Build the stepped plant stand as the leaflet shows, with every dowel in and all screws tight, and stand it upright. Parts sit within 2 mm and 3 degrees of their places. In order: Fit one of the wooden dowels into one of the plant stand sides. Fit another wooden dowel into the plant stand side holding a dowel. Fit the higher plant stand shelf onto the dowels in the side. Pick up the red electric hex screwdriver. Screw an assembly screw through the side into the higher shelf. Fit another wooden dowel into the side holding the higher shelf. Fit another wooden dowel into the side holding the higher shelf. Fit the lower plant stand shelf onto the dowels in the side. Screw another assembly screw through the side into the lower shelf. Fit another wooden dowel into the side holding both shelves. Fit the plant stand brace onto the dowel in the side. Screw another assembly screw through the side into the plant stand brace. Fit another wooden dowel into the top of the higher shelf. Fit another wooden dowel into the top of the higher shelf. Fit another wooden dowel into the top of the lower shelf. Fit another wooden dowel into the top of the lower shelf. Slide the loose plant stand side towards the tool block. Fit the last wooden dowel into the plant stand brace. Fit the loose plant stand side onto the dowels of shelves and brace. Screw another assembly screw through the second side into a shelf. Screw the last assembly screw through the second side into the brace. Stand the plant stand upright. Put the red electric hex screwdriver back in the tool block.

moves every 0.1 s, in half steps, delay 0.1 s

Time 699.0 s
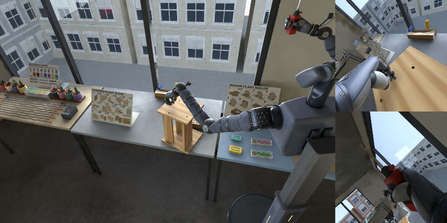C542 R657632570403493478481472594000t524533625i521547613m506533595r492532595l474544604e753702524 L483764559500600500570500428000t512447616i521453624m502450625r488449622l473447609e541749480

L453508446t499515506
L471514465
L489522485t498515505
L499522497t498516505i502495502
L500520500t498518504i502496501m500498501
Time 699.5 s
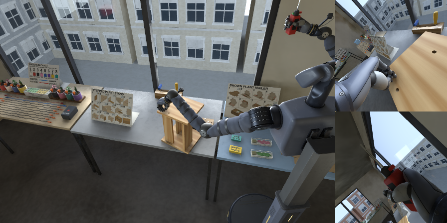C542 R657632570403493478481472594000t524533625i521547613m506533595r492532595l474544604e753702524 L474767549500600501570501428000t513449617i523451625m502450625r488449622l473447609e538749475

Lt498517503i502497501m500498501
Lm500498501
Lt497515504
L503518497t497515504i502494502
L503524497t496514504
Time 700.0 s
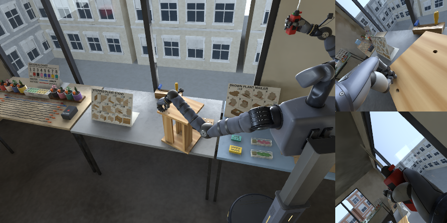C542 R657632570403493478481472594000t524533625i521547613m506533595r492532595l474544604e753702524 L474767549499600501570501428000t514453616i524453625m503452624r488449622l473447609e538749475

L503530499
L502536501t500494499i500501499m500501500
L502542501t505471488i497514493m501507497
L502548501t509456473i497523486m502512493
L501550498t508463475i499523486
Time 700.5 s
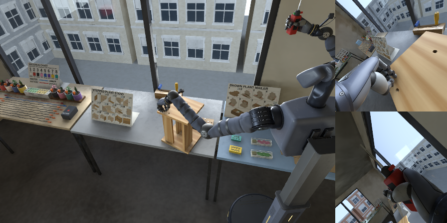C542 R658632569403492478481472594000t524533625i521547613m506533595r492532595l474544604e753702524 L474768549498600503570503428000t511457618i519455623m503452623r488449622l473447609e539750475

L503552497t507470482i503515492m501508496
L503556499t506478487i503510495m500507498
L500558500t505486492i504504499m500505500
Lt504494496i505498502m501502502
L500558500t503501499i505494503m500499503
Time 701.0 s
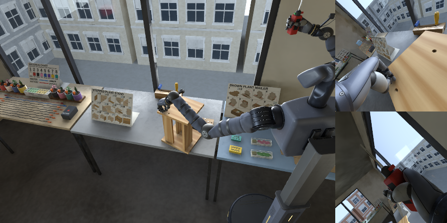C542 R659632569403492478481472594000t524533625i521547613m506533595r492532595l474544604e753702524 L474769549497600503570504429000t510455617i519460621m502451622r488449622l473447609e539750475

Lt502509502i504487505m500496505
Lt501510503i504486506
hold
L501544498t501507502
L500522500m499496504
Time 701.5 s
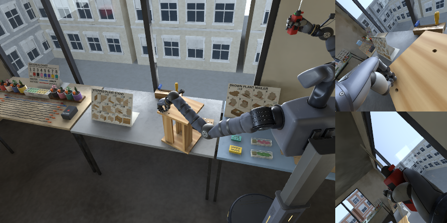C542 R659632569403492478481471594000t524533625i521547613m506533595r492532595l474544604e753702524 L474768549497600503570504428000t511464619i522458622m503451623r488449622l473447609e539750475

L506500496t502493497i503494502m499500502
L515484489t505472487i500508497m500506498
L537476474t508456473i497522487m502512493
L566480456t508462475i495521487m502512492
L584490443t505482490i498513492m501507496
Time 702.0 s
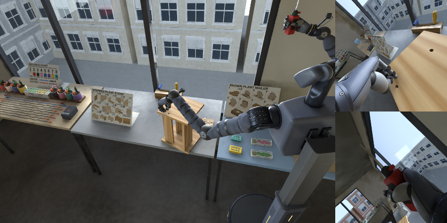C542 R656632571403493478480472594000t524533625i521547613m506533595r492532595l474544604e753702524 L479765545500600500570500428000t514443610i522459622m504454623r488449622l473447609e541754470

L587496440t502493497i501510494m499506497
L582502443t501500501i502507496m499504498
L579504444t503506505i505501499m501501499
L571506449t502513509i506496501m501499500
L555510460t500520512i507492503m501498501
